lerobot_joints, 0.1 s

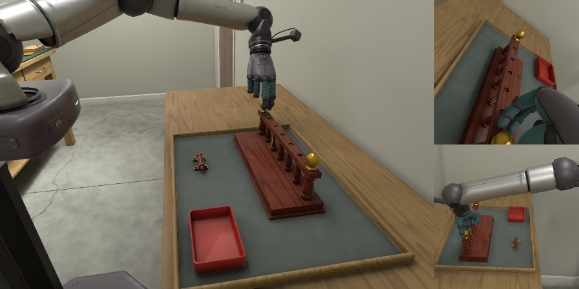R joints -45 77 -60 48 25 88 109, 643 149 989, 1 1 -100, -19 -98 -1, 26, tips 15 27 124, 24 67 125, 6 69 125, -10 40 66, -21 39 59. Torso joints 780. Base. Camera 393 -567 1265, 13 87 -48, 99 -16 -2
{"j1.pos": -44.7, "j2.pos": 77.2, "j3.pos": -60.5, "j4.pos": 48.0, "j5.pos": 24.9, "j6.pos": 87.9, "j7.pos": 108.8, "grip.pos": 27, "thumb_x.pos": 15.2, "thumb_y.pos": 26.8, "thumb_z.pos": 124.0, "index_x.pos": 23.6, "index_y.pos": 67.4, "index_z.pos": 124.9, "middle_x.pos": 6.4, "middle_y.pos": 68.7, "middle_z.pos": 124.5, "ring_x.pos": -9.7, "ring_y.pos": 40.1, "ring_z.pos": 65.6, "little_x.pos": -21.3, "little_y.pos": 39.1, "little_z.pos": 59.2, "t1.pos": 780.1, "forward.pos": 0.0, "left.pos": 0.0, "turn_left.pos": 0.0}

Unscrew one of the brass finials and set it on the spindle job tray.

{"j1.pos": -43.2, "j2.pos": 78.0, "j3.pos": -60.2, "j4.pos": 45.0, "j5.pos": 25.5, "j6.pos": 91.5, "j7.pos": 111.7, "grip.pos": 22, "thumb_x.pos": 15.0, "thumb_y.pos": 27.1, "thumb_z.pos": 123.9, "index_x.pos": 23.6, "index_y.pos": 64.4, "index_z.pos": 125.2, "middle_x.pos": 6.4, "middle_y.pos": 63.0, "middle_z.pos": 125.1, "ring_x.pos": -9.8, "ring_y.pos": 39.8, "ring_z.pos": 66.3, "little_x.pos": -20.7, "little_y.pos": 39.1, "little_z.pos": 59.7, "t1.pos": 780.1, "forward.pos": 0.0, "left.pos": 0.0, "turn_left.pos": 0.0}
